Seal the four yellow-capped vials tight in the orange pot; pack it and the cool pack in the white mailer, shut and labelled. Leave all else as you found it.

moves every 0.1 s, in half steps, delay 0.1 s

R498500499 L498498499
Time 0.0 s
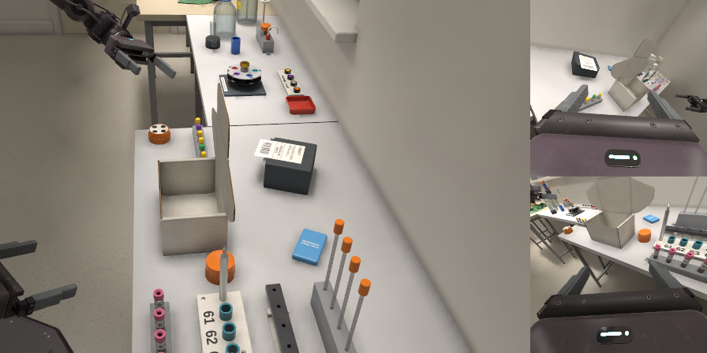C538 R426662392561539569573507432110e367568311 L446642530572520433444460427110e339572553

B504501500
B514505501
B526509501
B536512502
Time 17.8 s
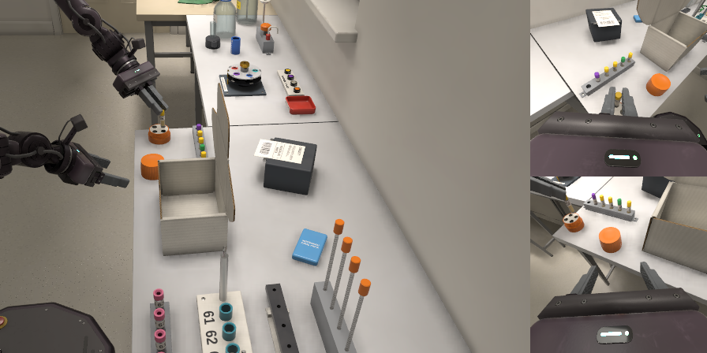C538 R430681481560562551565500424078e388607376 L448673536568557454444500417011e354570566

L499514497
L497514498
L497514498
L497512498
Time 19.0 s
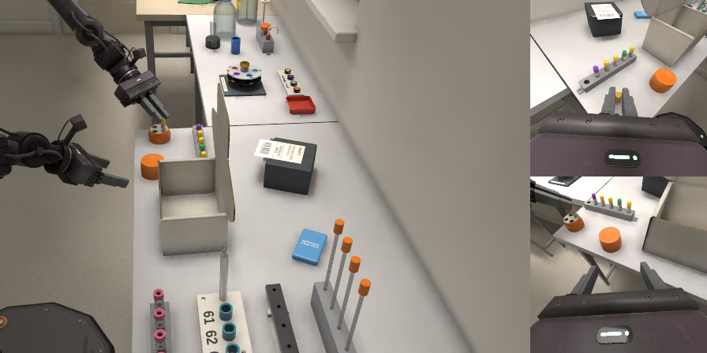C538 R429681480560562551565500424078e388607376 L448679536568556453444500417011e356575563

L496536500
L496534500
L494526499
L494522499
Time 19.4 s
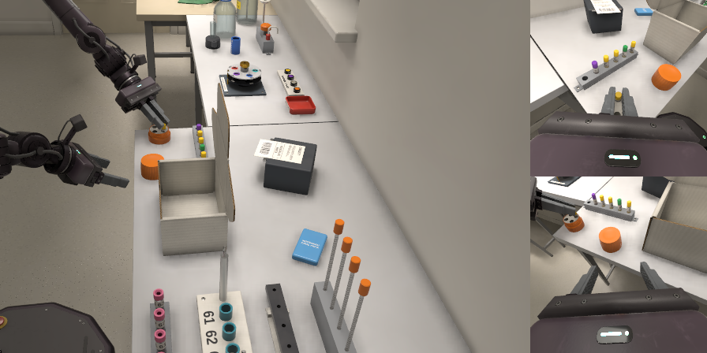C538 R429681480560562551565500424078e388607376 L448682536569555453444500417011e358579560

hold
hold
L497510498
L498502496503500506510
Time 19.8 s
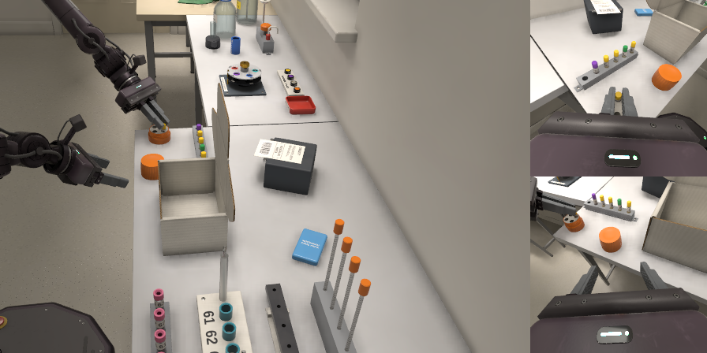C538 R429681480560562551565500424078e388607376 L448683536569555453444500417011e358579560

L498500496502500504508
hold
hold
hold
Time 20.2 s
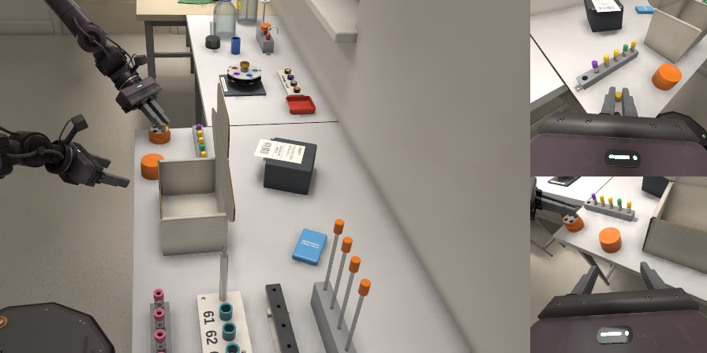C538 R430681481560562551565500424078e388607376 L448683536568557454444500417020e357578561

hold
hold
hold
L492478502
L490460506500498500500
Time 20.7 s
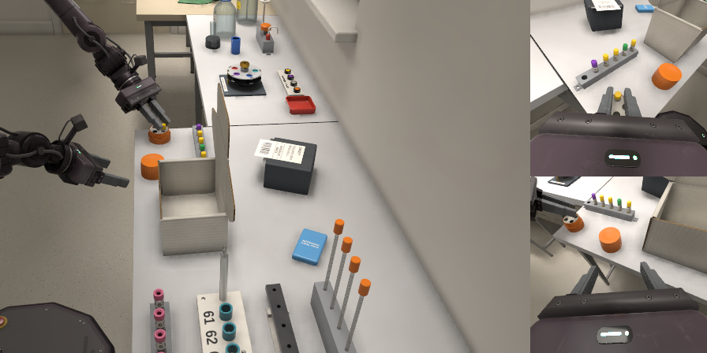C538 R430681481560562551565500424078e388607376 L448681536568557454444500417019e356577562

L503468502500488500500
L523484492500476500500
L533494487500468500500
R499498497 L537496487500464500500
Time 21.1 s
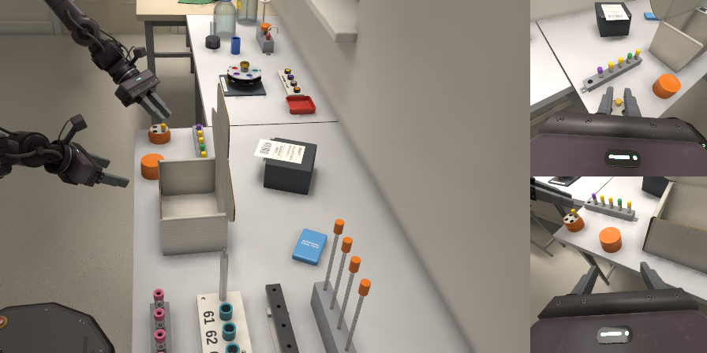C538 R430681481560562551565500424078e388607376 L452677536574558465458500409019e353576562

L538498485500462500500e488536472
L540496486500460500500
L537498487500462500500
L537498487503462499500
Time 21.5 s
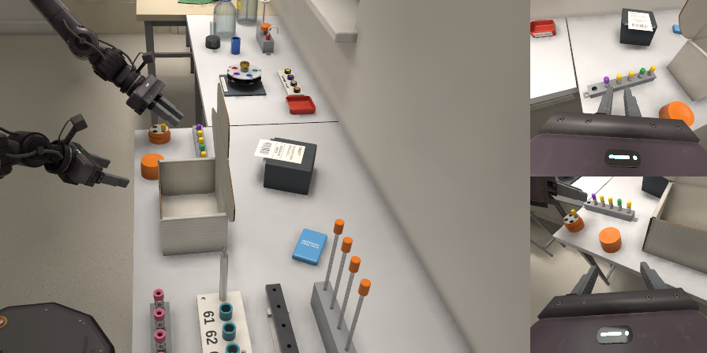C538 R430681481560562551565500424078e388607376 L461677533581558488485499401019e352584556

L537496487503462499500
L536496486500464500500
L528496488500470500500
L519498490500476500500
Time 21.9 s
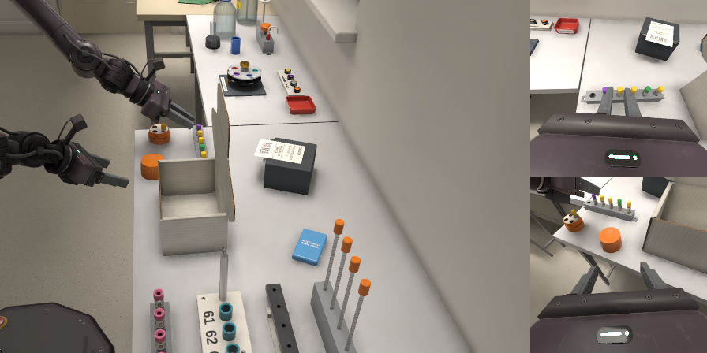C538 R430681481560562551565500424078e388607376 L468676530581558510512500401019e354592547

L510498494
L501498498501496498500
hold
L498500496500500500500
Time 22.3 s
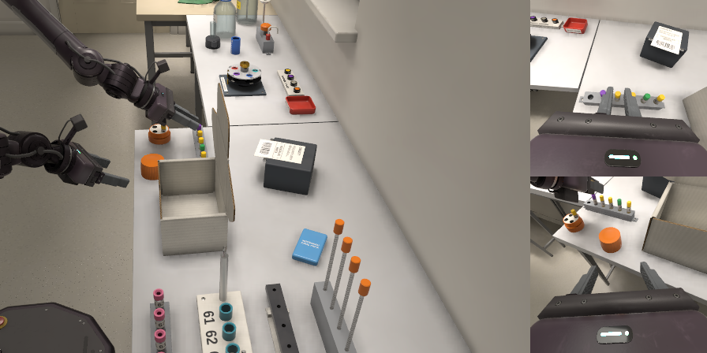C538 R430681481560562551565500424078e388607376 L470676530580558515518500402019e355595544

L499498497
hold
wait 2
L507510499
L513522501
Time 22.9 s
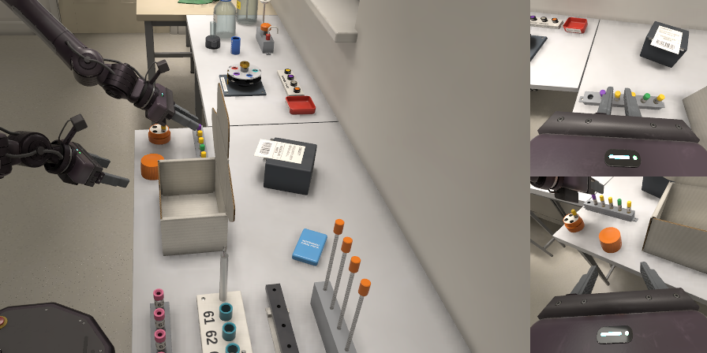C538 R430681481560562551565500424078e388607376 L470677530580558515518500402019e356595544

L516526500
L513524501
L507512499
hold
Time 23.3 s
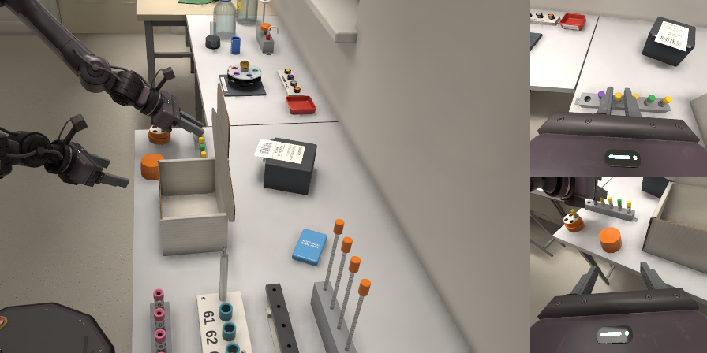C538 R430681481560562551565500424078e388607376 L473682531580558515518500402019e359597541

hold
L498498499501500498481
hold
hold
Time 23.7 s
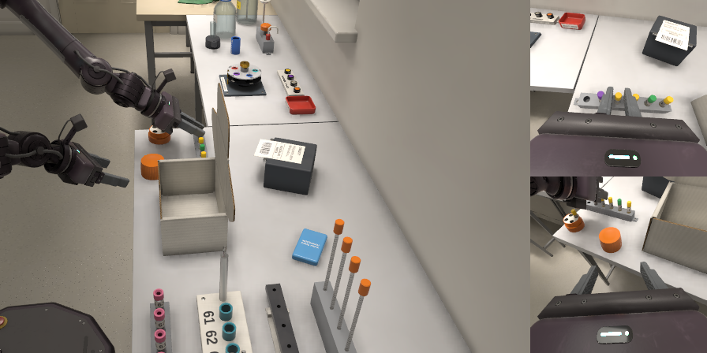C538 R430681481560562551565500424078e388607376 L473682531581557515518500402019e359597541

hold
hold
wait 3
L498492499
L498484499
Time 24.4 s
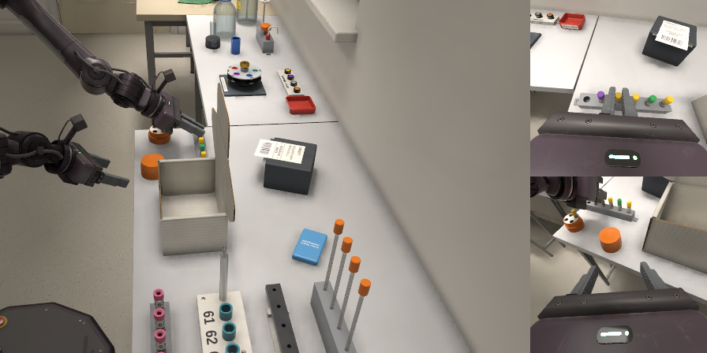C538 R430681481560562551565500424078e388607376 L474682531581557515518500402011e359597540

L498476499
L499468497
L499452497
L494436499501502498500
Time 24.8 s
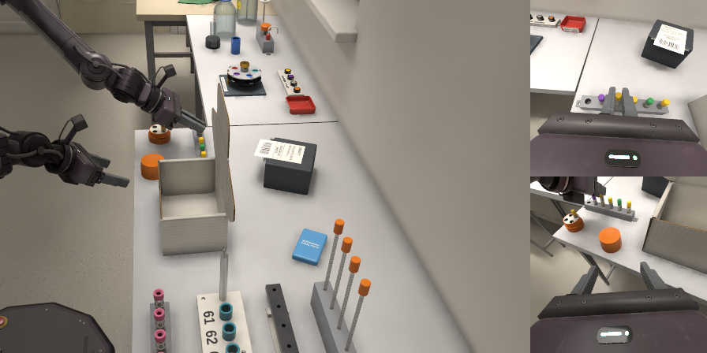C538 R430681481560562551565500424078e388607376 L474676531581557515518500402011e357595544

L476448505502518501500
L463468513500534500500
L450488520500548500500
L441500522500556500500
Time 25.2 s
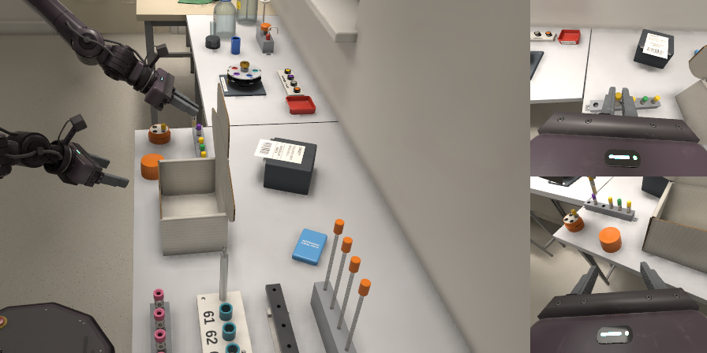C538 R430681481560562551565500424078e388607376 L467668534582557497495501400011e352583557

L436502523499558502500
L435502521500558500500
L441502519500554500500
L446500518500544500500
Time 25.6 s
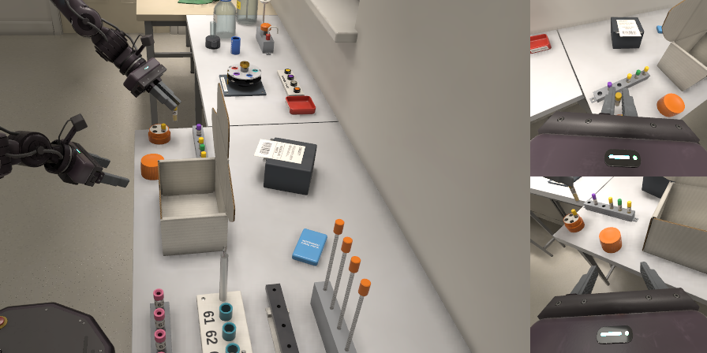C538 R430681481560562551565500424078e388607376 L453669539573557463454500411011e352570565

L458500517500526500500
L469500514500510500500
hold
L496498500
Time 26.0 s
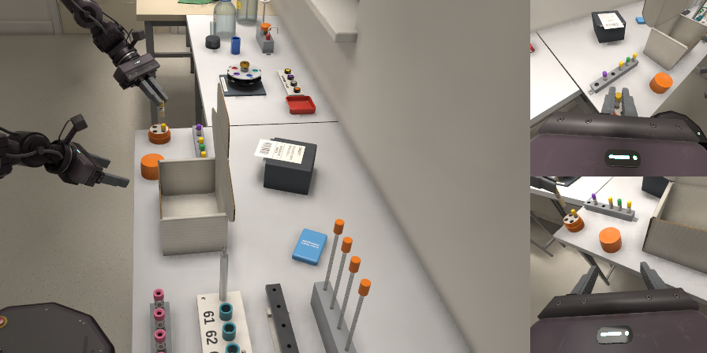C538 R430681481560562551565500424078e388607376 L447669542568557454444500417011e352567567

hold
hold
hold
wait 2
L500514496
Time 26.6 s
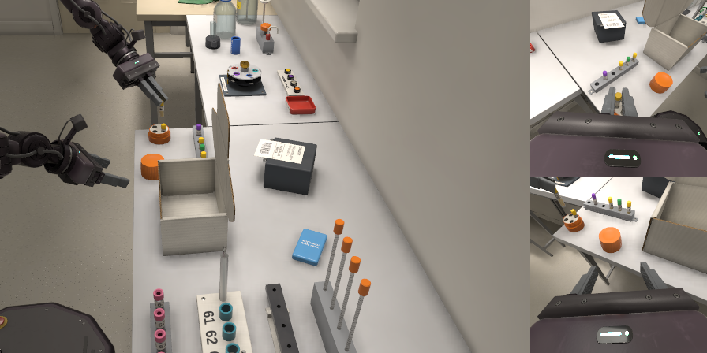C538 R430681481560562551565500424078e388607376 L447669542568557454444500417011e352567567

L502526492
L504524493
L502518497501500503500
L497516498
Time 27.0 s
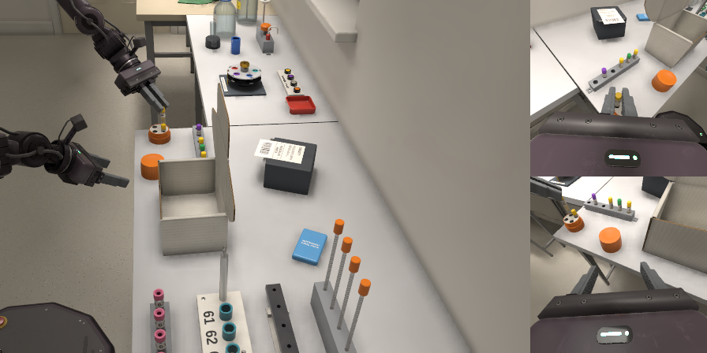C538 R430681481560562551565500424078e388607376 L448674541568557454444500417011e354571565

L497512498
L498512499
L499512497
L497510498
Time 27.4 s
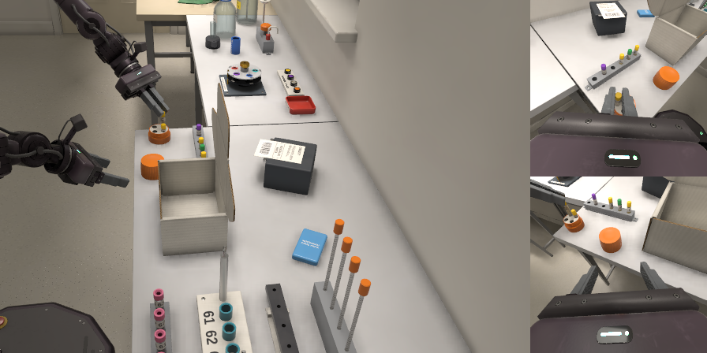C538 R430681481560562551565500424078e388607376 L448677541568557454444500417011e355574564

hold
hold
L496514500
L493524501
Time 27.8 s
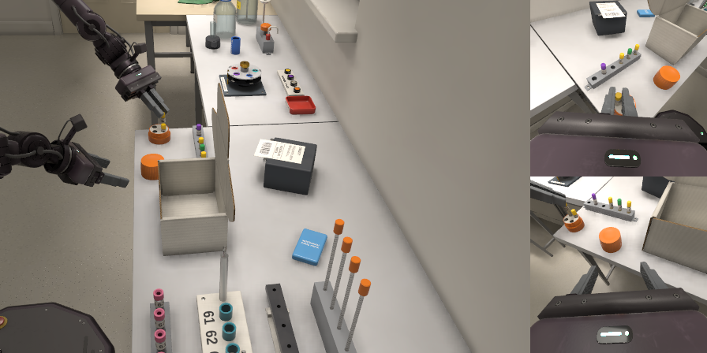C538 R430681481560562551565500424078e388607376 L448678541568557454444500417011e355575563

L493528501
L494530499
L496532500
L496530500
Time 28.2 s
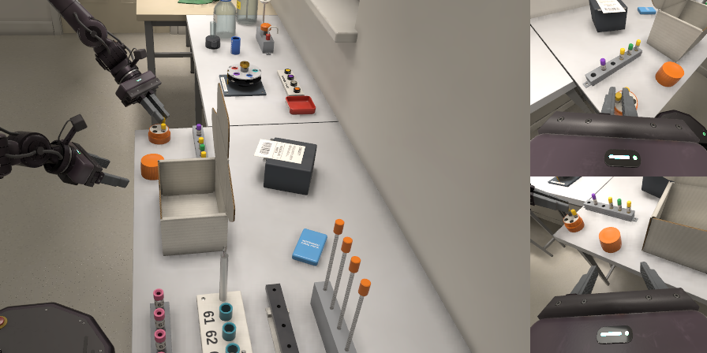C538 R430681480560562551565500424078e388607376 L447682541568557454444500417011e356577562

L494520499
hold
hold
L497510498
